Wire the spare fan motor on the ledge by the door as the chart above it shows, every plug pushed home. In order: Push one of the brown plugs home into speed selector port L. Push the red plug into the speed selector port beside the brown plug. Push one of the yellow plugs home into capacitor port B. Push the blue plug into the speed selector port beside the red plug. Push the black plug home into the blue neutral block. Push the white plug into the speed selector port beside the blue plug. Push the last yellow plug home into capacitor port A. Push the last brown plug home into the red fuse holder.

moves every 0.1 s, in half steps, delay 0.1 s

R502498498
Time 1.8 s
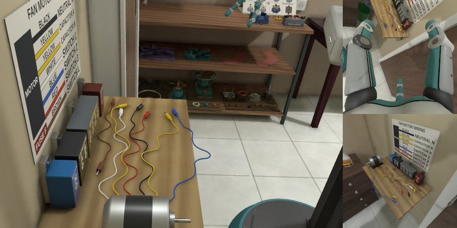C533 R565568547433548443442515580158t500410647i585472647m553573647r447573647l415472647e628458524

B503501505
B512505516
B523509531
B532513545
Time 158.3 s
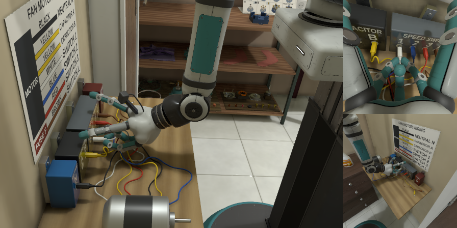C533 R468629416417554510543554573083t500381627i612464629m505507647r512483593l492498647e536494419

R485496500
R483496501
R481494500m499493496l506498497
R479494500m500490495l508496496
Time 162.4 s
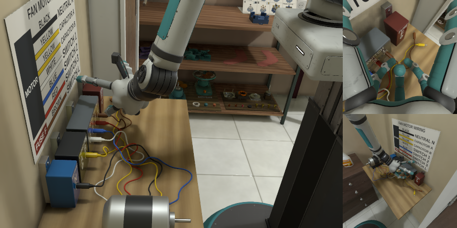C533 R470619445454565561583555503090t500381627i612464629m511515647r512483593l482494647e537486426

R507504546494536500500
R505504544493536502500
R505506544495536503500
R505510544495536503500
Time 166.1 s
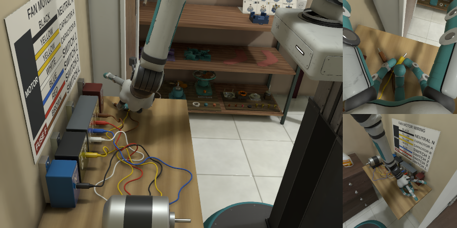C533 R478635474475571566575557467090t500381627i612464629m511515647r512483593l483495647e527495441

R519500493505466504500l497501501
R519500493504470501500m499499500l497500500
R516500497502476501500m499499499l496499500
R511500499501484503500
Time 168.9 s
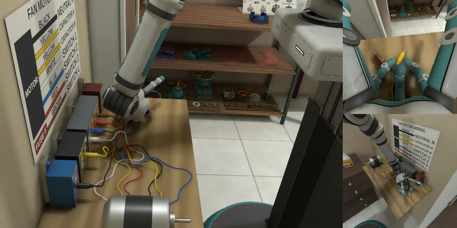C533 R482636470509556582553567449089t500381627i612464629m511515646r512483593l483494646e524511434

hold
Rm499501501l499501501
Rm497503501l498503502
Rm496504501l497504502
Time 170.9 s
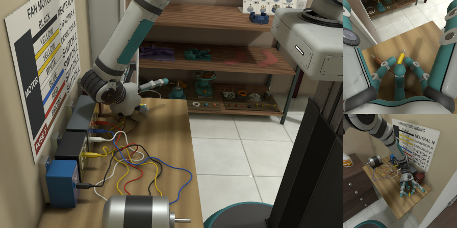C533 R483636473534562571531563429090t500381627i612464629m513513646r512483593l485492646e521514442

Rl494505501
Rm497503501l492506502
Rm496505501l490506503
Rm496506501l489506504
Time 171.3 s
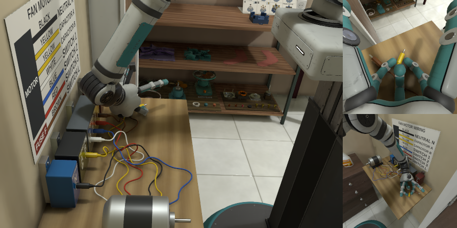C533 R483636472535561571532564430089t500381627i612464629m511513646r512483593l484494645e521516442

Rm495508501
Rm495508501l489506504
Rm496509501l488505504
Rl487504504
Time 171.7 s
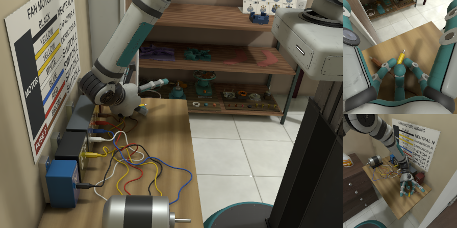C533 R483636473535561571532564430089t500381627i612464629m510514646r512483593l484495646e521516442

Rm493498500l505505500
Rm492492495l510505494
R501504503m492493495
Rm495498497l504504497
Rm495500498l502505499
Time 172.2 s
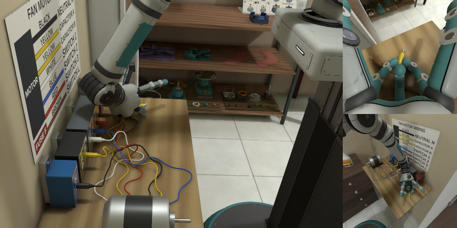C533 R483636472535561571532564430086t500381627i612464629m508511645r512483593l488497644e521516442

Rl503505499
Rm495500499
hold
Rm496500499
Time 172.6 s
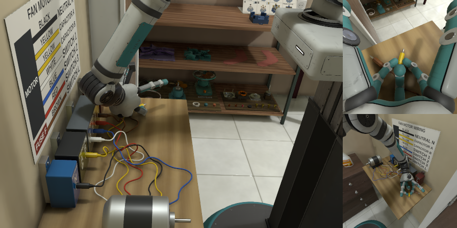C533 R483636473534561571532564430087t500381627i612464629m508512645r512483593l488497645e521516442

Rl502504499
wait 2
R508490502500496500500
R515480500502492501500
R522474496502482501500m496497498l504503498
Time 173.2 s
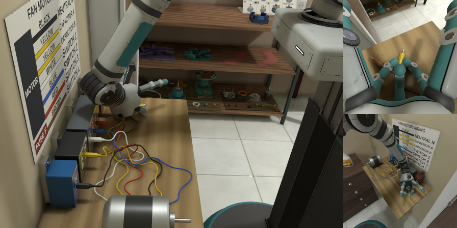C533 R483636473534561571532564430087t500381627i612464629m509512646r512483593l488497645e521515441

R528476492503474499500m495495497l506502497
R526480491503474499500l507502497
R523486494503478499500m494494496l507503497
R518490497503484499500
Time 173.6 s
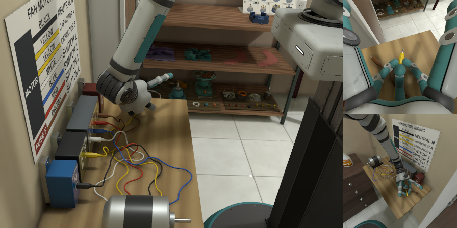C533 R488631471522560577544565438087t500381627i612464629m508513646r512483593l488499646e524506437

R511492499502490501500m493494496l507504496
R506496500500494500500
hold
hold
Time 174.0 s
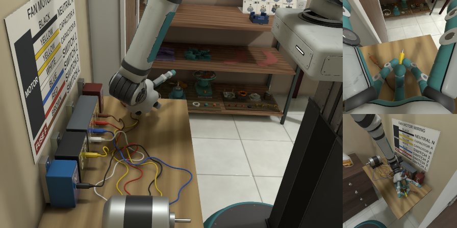C533 R490629470515559580549566443087t500381627i612464629m507513646r512483593l488499646e526502435

hold
R511498493500488500500
R522498484500476500500
R531498476502468501500
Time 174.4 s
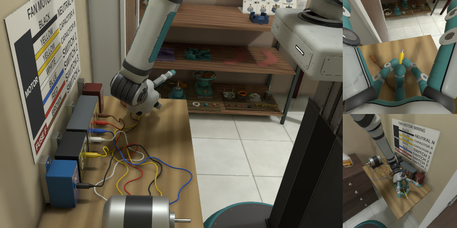C533 R490629470514559580550565443087t500381627i612464629m507512646r512483593l488499646e527501434

R533500475502464501500
R533500475500464500500
R533500475500464500500
R529500473500464500500
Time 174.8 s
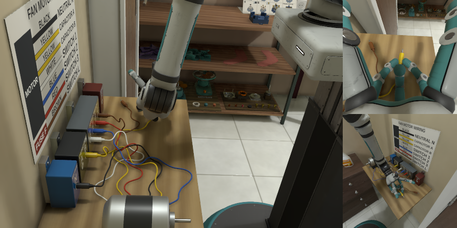C533 R496630464491558581564566461087t500381627i612464629m507512646r512483593l488499646e531496427

R527502475500464500500
R525502474499464502500
R521502473499464502500
R517500472500462500500
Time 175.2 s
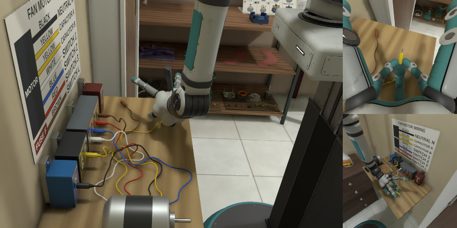C533 R501630458471557577572566478087t500381627i612464629m507512646r512483593l488499646e536494419

R515500473500462500500
R513502473500464500500
R511502472500464500500
R509504471500464500500
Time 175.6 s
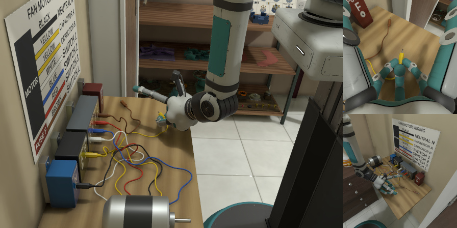C533 R504631451450557565575566499087t500381627i612464629m507512646r512483593l488499646e540493414

R508504473500464500500
R506506475500464500500
R505508476497468501500
R506512481497476501500
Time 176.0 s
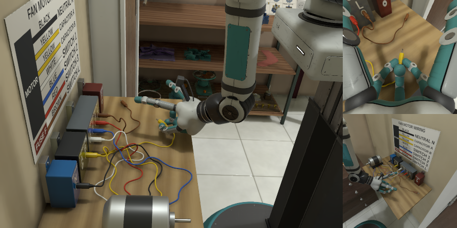C533 R505632443433557547572566522087t500381627i612464629m507512646r512483593l488499646e542494410

R506512487500482500500
R504512495500490500500
R502510501
hold
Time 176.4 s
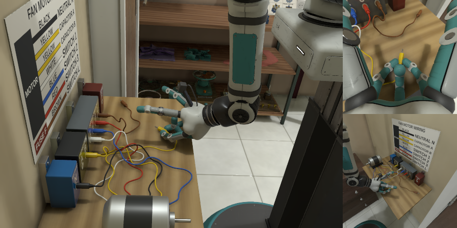C533 R505635440427557537568566532087t500381627i612464629m507512646r512483593l488499646e541498409

hold
hold
Rm503505500l494498500
hold
Rm503505500
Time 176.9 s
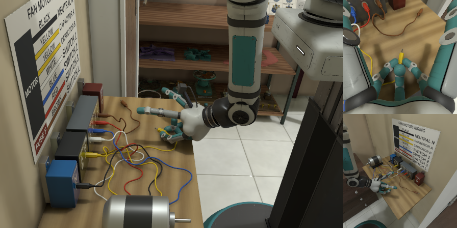C533 R505636440427557537568566532088t500381627i612464629m508513646r512483593l487498646e541499409

Rm503503500l494498500
R502498501m502502501l493498501
Rl493498501
Rm500499501l494499502
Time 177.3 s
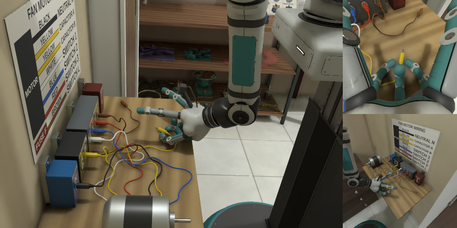C533 R505636440427557537568566532091t500381627i612464629m511517646r512483593l481495645e541499409

Rm498498500l497500502
Rm497497500l503503501
Rm498499500l505504500
Rl505505500
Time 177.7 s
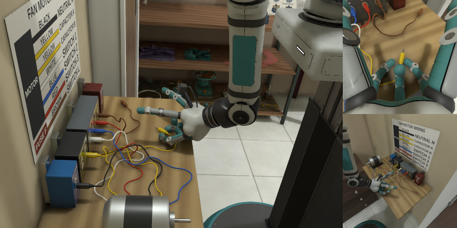C533 R505636439427557537568566532089t500381627i612464629m510515647r512483593l481495646e541499409

Rm500501500l505506499
Rm501501500l502504500
Rm501501499l499503500
Rm501500500l494500500
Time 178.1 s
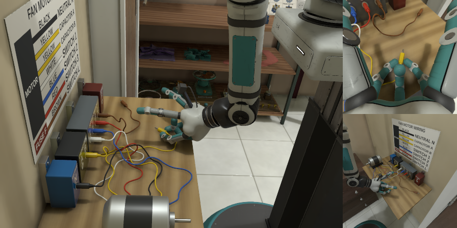C533 R505636440427557537568566532089t500381627i612464629m510515646r512483593l487499646e541499409

R501500503l494498500
R501500504500508500500l495497500
R498498506501518503500l494496501
R498498506501522503500l493495502
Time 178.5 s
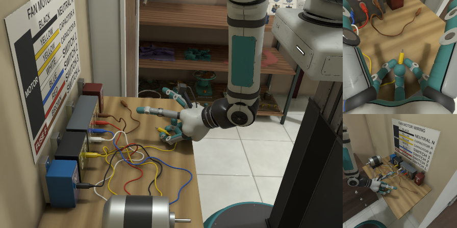C533 R505636440428557540569566529089t500381627i612464629m511515646r512483593l483497645e541499409

R498500506502522501500l497498502
R499502504502516501500l500501502
R499506504l505505500
Rm499501500l504508500
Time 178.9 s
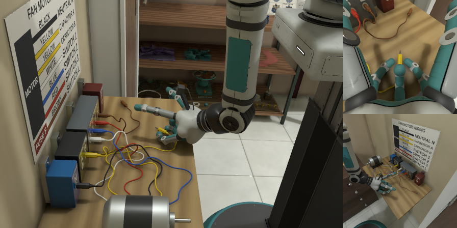C533 R505636441434556550571567520089t500381627i612464629m511514646r512483593l482493646e543499407

Rm498503500l503511499
R501502503m497505501l500510500
Rm496507501l496509500
Rm495509501l490507501
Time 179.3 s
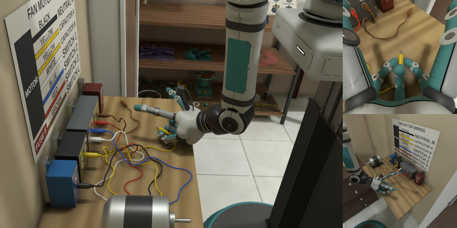C533 R505636441434556550571567520089t500381627i612464629m511513646r512483593l488497645e542500407

Rm495509502l492507500
Rm496496500l502501500
Rm494492495l512502493
hold
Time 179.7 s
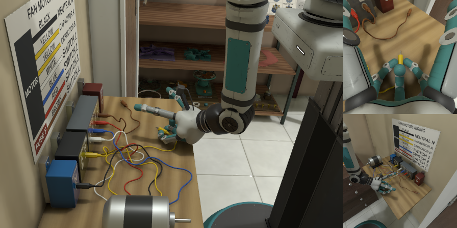C533 R505636441434555550571567520088t500381627i612464629m510513646r512483593l487497645e542500407

Rm495496497l509503494
Rm494497498l507504495
Rl505505496
Rl506505496
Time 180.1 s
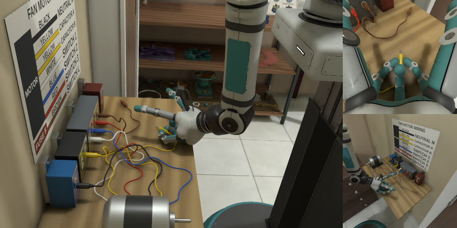C533 R505637441434556550572567520087t500381627i612464629m510510645r512483593l492496642e542500407

hold
hold
hold
Rm503505500l494498500
hold
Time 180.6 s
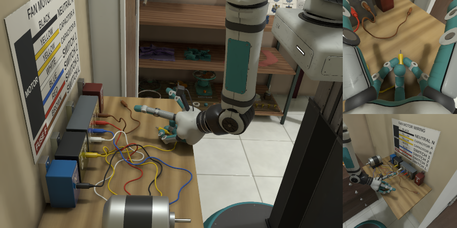C533 R505637441434556550572567520087t500381627i612464629m510510645r512483593l491496643e542500407

Rm503505500
Rm503505500l494498500
Rm503506500l494498500
Rm503507501l494498500
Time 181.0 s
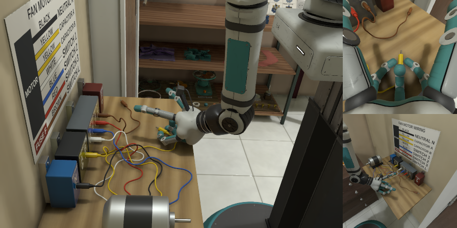C533 R505637441434556550572567520090t500381627i612464629m513514644r512483593l485494642e542500407

Rm503508502l494498500
Rm502507504l494499500
Rm499504503l493499500
Rm495501501l492499501
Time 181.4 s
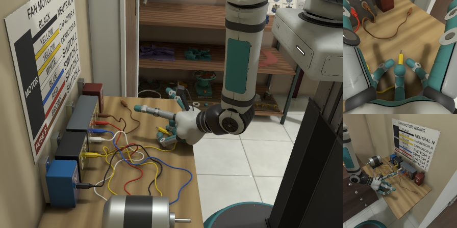C533 R505637441434556550572567520092t500381627i612464629m515516644r512483593l480492642e542500407

Rm493499501l492500502
Rm492499500l494501503
R499500502l498503502
R501496503498506499500
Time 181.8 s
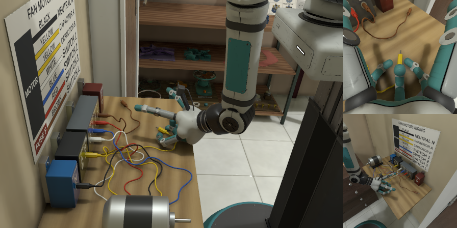C533 R505636441434556550572567520089t500381627i612464629m511513645r512483593l476491642e542500407

R503492505498510499500
Rm507503501l503500500
Rl505499500
R501504503m505501501l506500501
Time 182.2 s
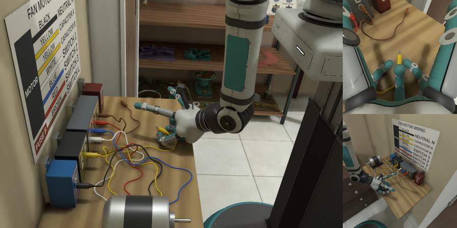C533 R505636442436556553573567517089t500381627i612464629m510515645r512483593l476492643e543498407

R501508503m500501501l505502501
hold
R502502501m496503502l504504501
Rm494505502l504506500
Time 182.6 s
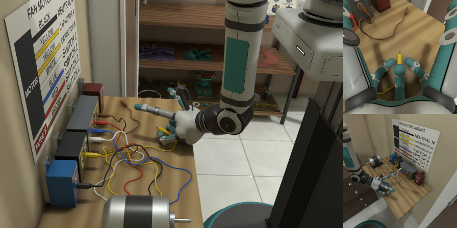C533 R505637442436556553573567517091t500381627i612464629m514514646r512483593l482492644e542500407

Rm493506502l504508500
R501502503500500500500m494507502l499508501
Rm494509501l494505503
Rm495510501l487502505
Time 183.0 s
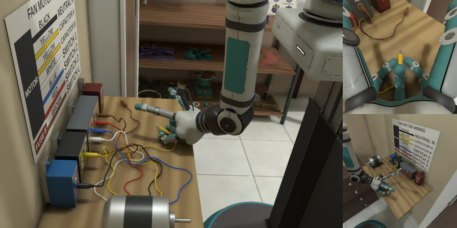C533 R505636442436556553572567517090t500381627i612464629m513514647r512483593l487496644e543500407

Rm491497498l508504496
Rm490494496l511504493
Rm491495497
Rm494501499l506503496
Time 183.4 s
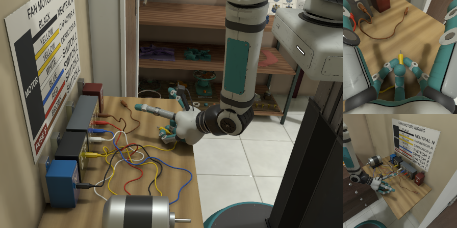C533 R505637442436556553573567517087t500381627i612464629m511511646r512483593l491498642e543500407

Rm494502500l505504496
Rm494503500
hold
Rm494504500l506503496
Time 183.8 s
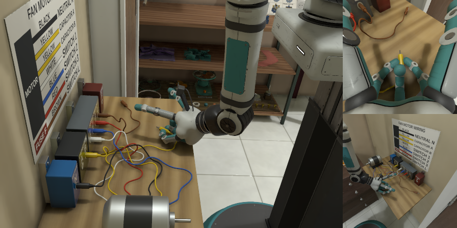C533 R505637442436556553573567517087t500381627i612464629m511511646r512483593l491498642e543500407

Rm495504500
Rm495505501
Rl506504496
Rm495505501
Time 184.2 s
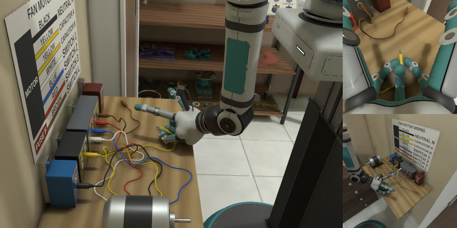C533 R505637442436556553573567517088t500381627i612464629m511511646r512483593l492498641e543500407

Rm495506501
Rl505503497
hold
R501492503m496507502
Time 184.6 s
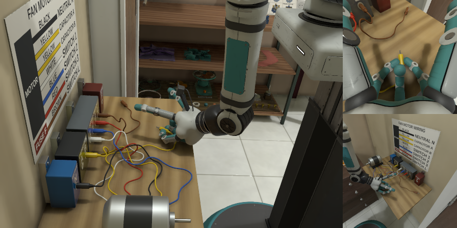C533 R505637441436556553573567517088t500381627i612464629m511511646r512483593l492498641e543500407

R501482503
R503470499m496504500
R502460492m496499499l501503499
R503460490l499503500
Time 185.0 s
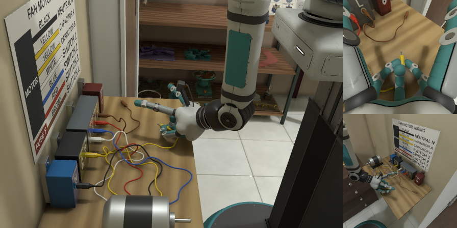C533 R505633441436556553573567517091t500381627i612464629m509519649r512483593l494499640e544496407

R502468492
R501480496l500503500
Rm498497499l500503500
Rl500503500
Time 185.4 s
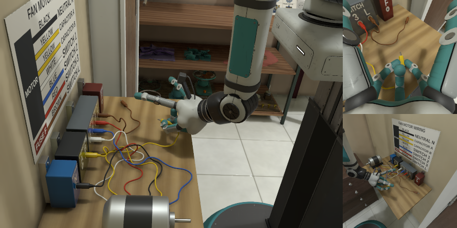C533 R505627439436556553573567517091t500381627i612464629m508519649r512483593l492501641e547490408

hold
hold
hold
R495490484502494501500
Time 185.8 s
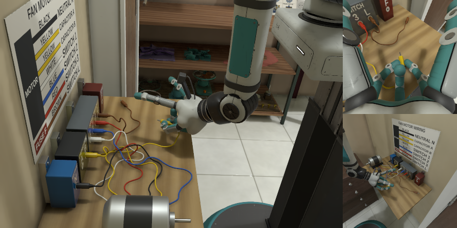C533 R505627439436556553573567517091t500381627i612464629m508519649r512483593l491503642e547490408

R487482462503484499500
R480476443505476497500
R475474433508470496500
R471472426508466496500
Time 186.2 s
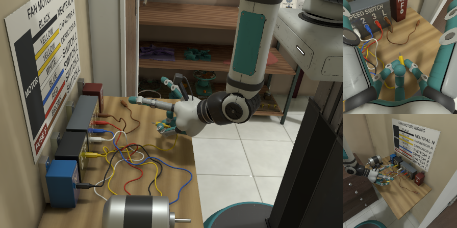C533 R501623429430555546571565529091t500381627i612464629m508519649r512483593l490503642e550487407

R467474423508466496500
R462482421509466497500
R456490419509468497500
R452502420509472497500
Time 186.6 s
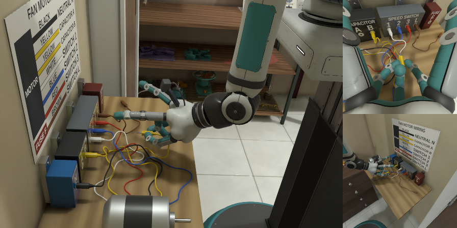C533 R493618411422555531562560551091t500381627i612464629m508519649r512483593l490503642e554483406

R448512423509476499500
R447518433506480500500
R450520445506484500500
R459518462504488499500
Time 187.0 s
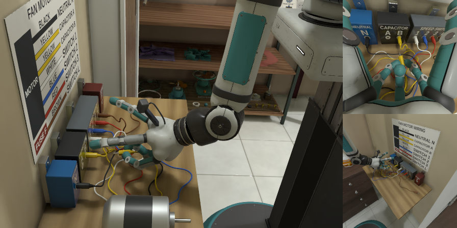C533 R481622394419555521554555564091t500381627i612464629m509519649r512483593l490503642e552489403

R469514478
R477510493500496500500
R485506500500498500500
hold
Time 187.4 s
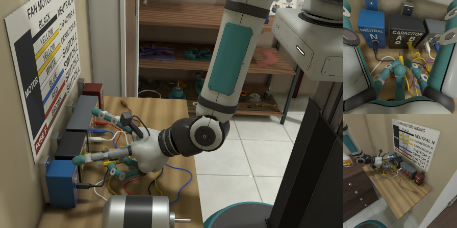C533 R474625390418555518551553568091t500381627i612464629m509519649r512483593l490503642e549494402

hold
R501498503
hold
hold
